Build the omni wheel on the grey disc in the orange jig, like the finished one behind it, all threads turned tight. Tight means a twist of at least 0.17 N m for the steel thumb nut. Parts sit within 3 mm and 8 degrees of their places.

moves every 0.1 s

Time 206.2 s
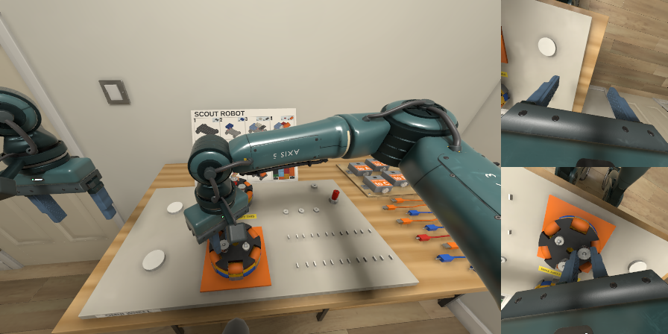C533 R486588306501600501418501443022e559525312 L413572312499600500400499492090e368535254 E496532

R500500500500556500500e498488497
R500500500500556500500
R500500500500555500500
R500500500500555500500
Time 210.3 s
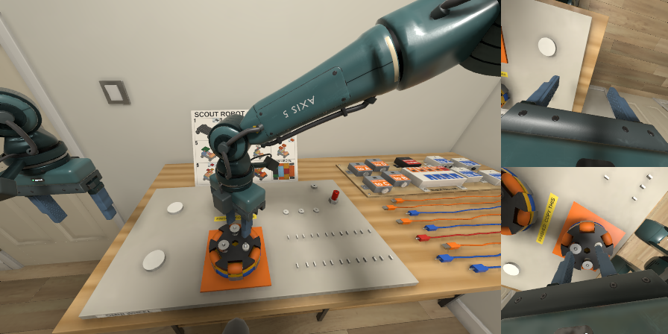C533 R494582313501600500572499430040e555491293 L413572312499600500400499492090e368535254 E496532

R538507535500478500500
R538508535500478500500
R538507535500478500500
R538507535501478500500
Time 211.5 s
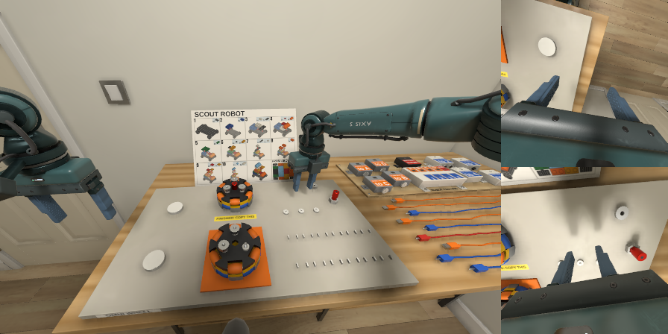C533 R546591360500600499596500527040e589518302 L413572312499600500400499492090e368535254 E496532

R536507533501478500500
R534506530501480499500
R526505524500484499500
R517504517500489500500
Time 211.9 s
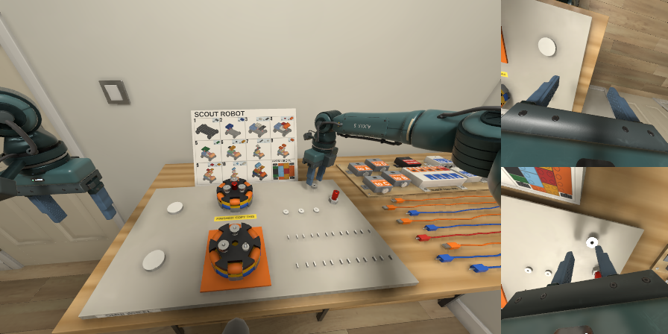C533 R560594372501600499586500552040e588525305 L413572312499600500400499492090e368535254 E496532

R511502511501493500500
R506501506501496500500
R502500502
hold
hold
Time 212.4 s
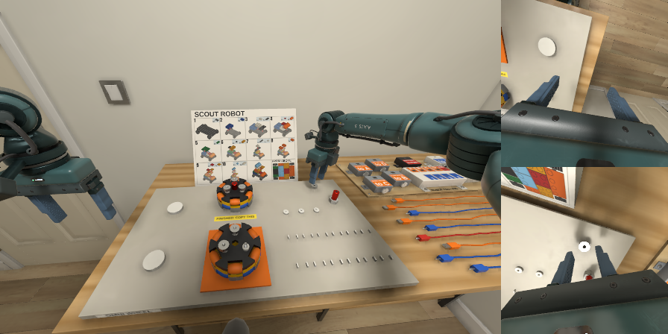C533 R562594374501600499583500556040e588527305 L413572312499600500400499492090e368535254 E496532

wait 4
R500500501
hold
R499500500
hold
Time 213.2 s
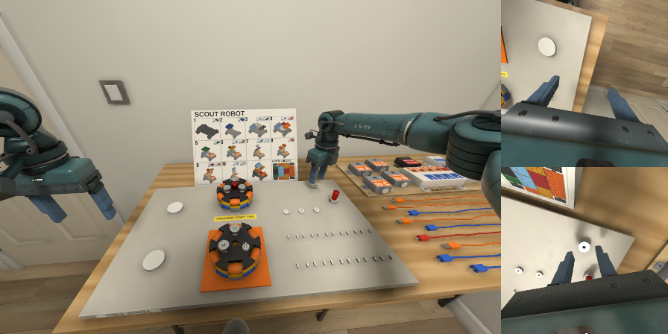C533 R562594374501600500583500556040e588527305 L413572312499600500400499492090e368535254 E496532

hold
R500506500
R499512501
R499516501
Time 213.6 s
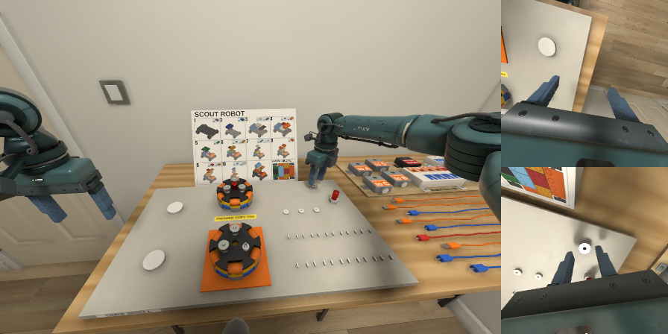C533 R562597374501600499583500556040e588528306 L413572312499600500400499492090e368535254 E496532

R499517501
R500513500
R500508500
R500504500
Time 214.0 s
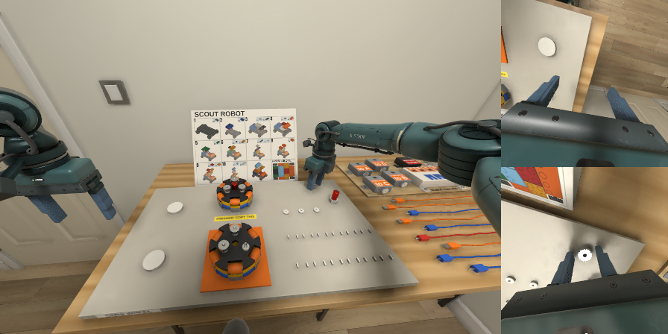C533 R562602374501600499583500556040e587531307 L413572312499600500400499492090e368535254 E496532

R500501500500500500473
hold
hold
hold
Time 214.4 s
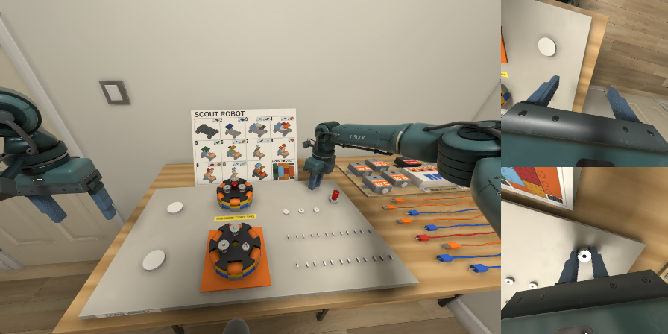C533 R562603374501600499583500556023e587531307 L413572312499600500400499492090e368535254 E496532

hold
hold
R500499500
R499494500500499500500e498494500
R497488497500495500500
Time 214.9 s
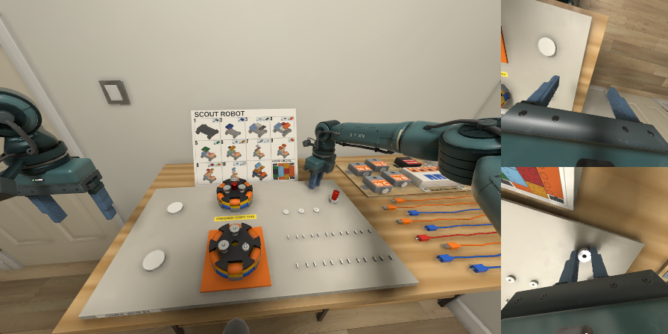C533 R561601374501600500582500557022e587530306 L413572312499600500400499492090e368535254 E496532

R489485488500481500500
R480485479500466500500
R474488474500456499500
R472491472499453500500
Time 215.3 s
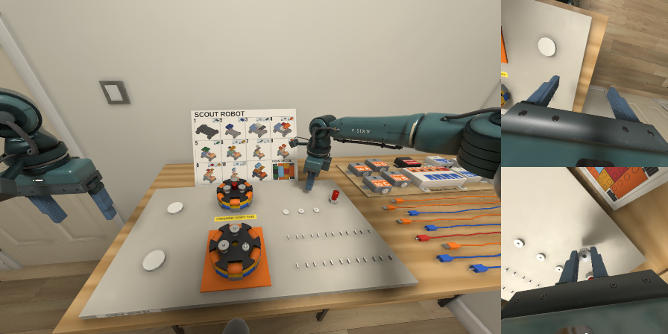C533 R554596367502600500549499587022e590525304 L413572312499600500400499492090e368535254 E496532

R471492470499452500500e504492495
R471492470500451500500e502491496
R471493470499451500500e501494497
R471493471499451500500e499496499
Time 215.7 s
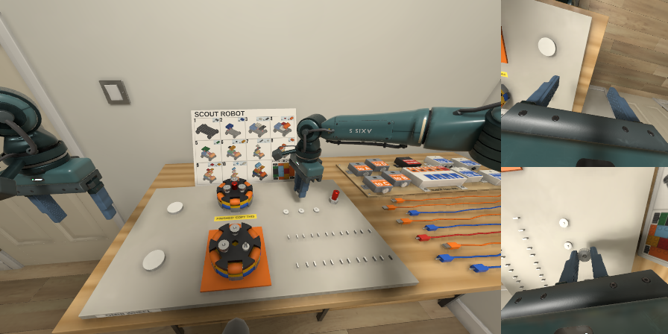C533 R539592352502600500469501595022e591522302 L413572312499600500400499492090e368535254 E496532

R471493471499451500500e498497500
R471492471499452500500e496497501
R471493470499452501500e494497502
R471493470500451501500e492497503
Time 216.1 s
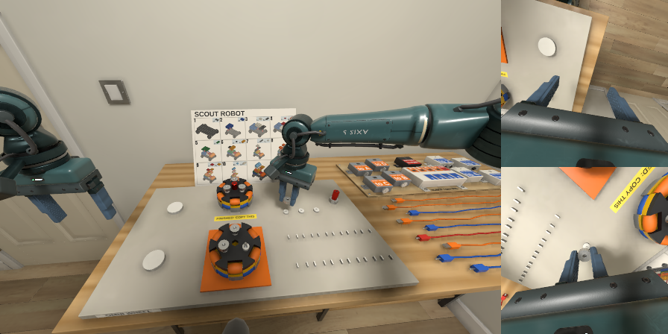C533 R526589339501600500413501549022e590520302 L413572312499600500400499492090e368535254 E496532

R471492471500451500500e490497504
R472493470500451500500e487498505
R472493470499451500500e487498505
R471493471499451500500e483500507
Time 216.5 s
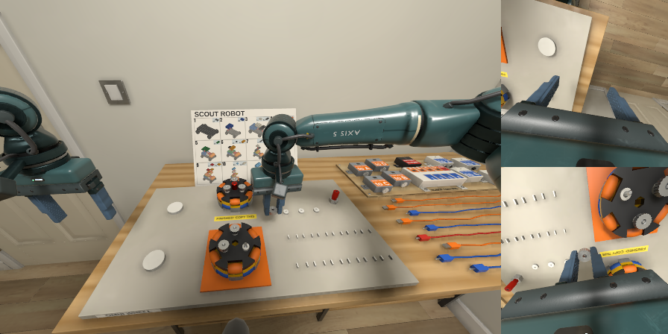C533 R514585327501600500403501477022e585519304 L413572312499600500400499492090e368535254 E496532

R471493471500451500500e481499507
R471493470500452500500e481498506
R472492470499452500500e478499506
R473493472499453500500e477500506
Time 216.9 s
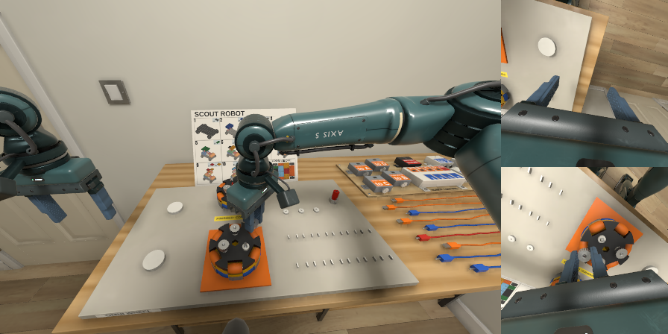C533 R501582314502600500443501418022e576519307 L413572312499600500400499492090e368535254 E496532

R477496477500461500500
R483500483500472500500
R491504491500485501500
R497505497500494501500
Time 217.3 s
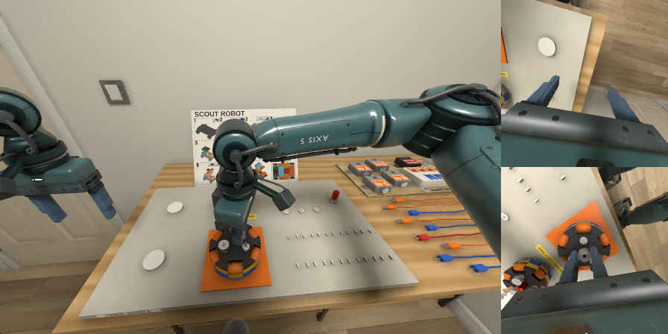C533 R495582308501600501475501403022e569520309 L413572312499600500400499492090e369535254 E496532

R500503499
R500501500
hold
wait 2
R504502499
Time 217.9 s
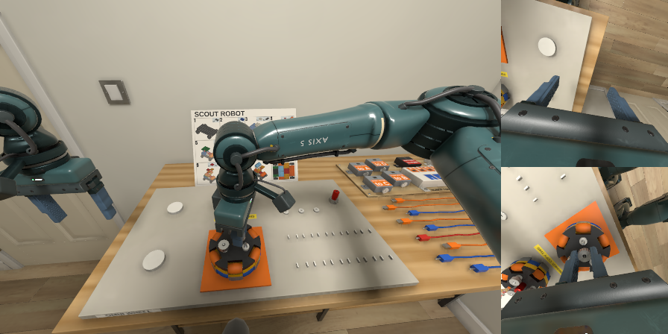C533 R495583308501600501476501403022e569520309 L413572312499600500400499492090e368535254 E496532

R507504498
R507504498
R505503498
R503504499
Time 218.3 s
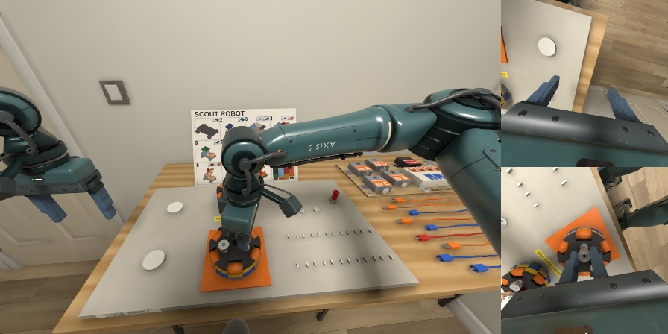C533 R498585307501600501476501403022e571521309 L413572312499600500400499492090e368535254 E496532

R501505500
R500505500
R500504500
R500503500
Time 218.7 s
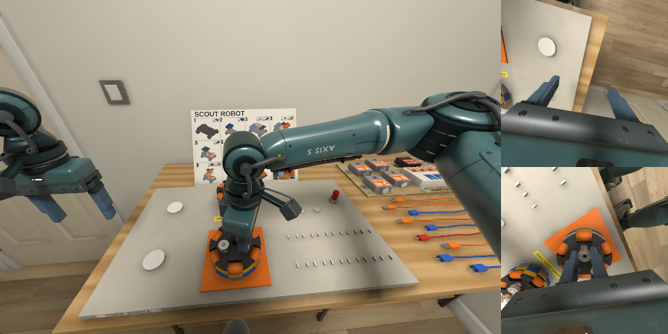C533 R498587307501600501476501403022e571522310 L413572312499600500400499492090e368535254 E496532

hold
hold
hold
R500502500500504500500
R500505500500510500500
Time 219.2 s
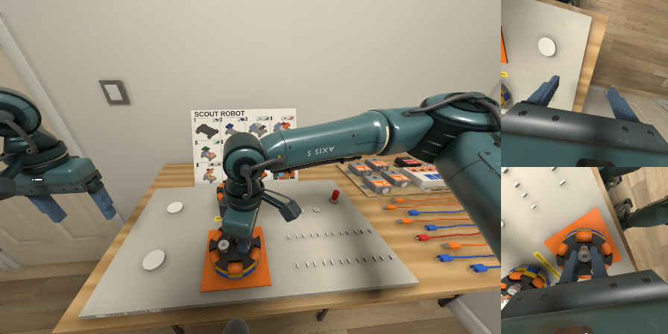C533 R498587307501600501474501403022e571522310 L413572312499600500400499492090e368535254 E496532

R500504500500527500500
R499501500500544500500e498489497
R499501500500553500500
R499501500500555500500
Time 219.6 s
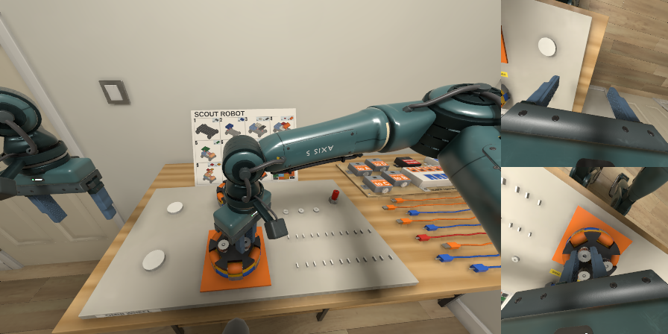C533 R498588307501600501426502433022e570519309 L413572312499600500400499492090e368535254 E496532

R499501500500555500500
R499501500500555500500e497488496
R499501500500555500500
R499501500500555500500
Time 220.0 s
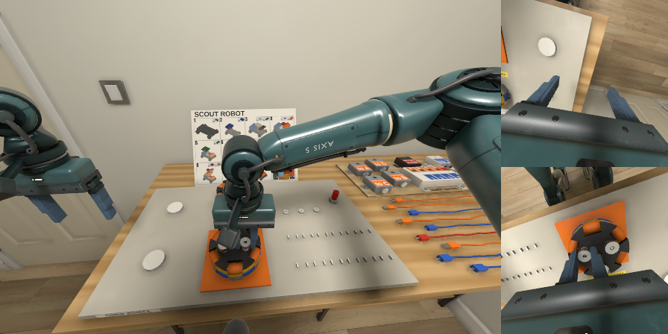C533 R498588307502600500400502510022e569515307 L413572312499600500400499492090e368535254 E496532

R499501500500555500500e496487495
R499501500500555500500
R499501501500555500500
R499501501500555500500e494485493
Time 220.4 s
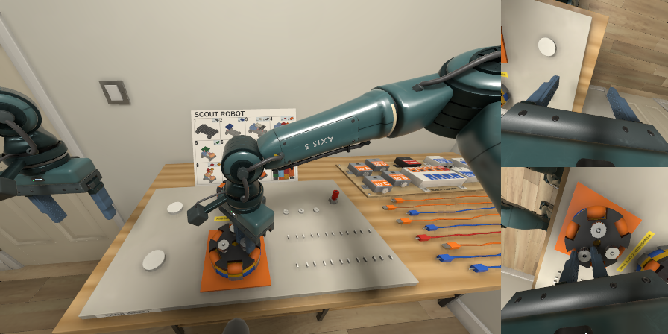C533 R498588307501600500440501580022e568509305 L413572312499600500400499492090e368535254 E496532

R499501501501556500500
R499501501501556500500
R499501500500555500500e492484491
R499501500500555500500
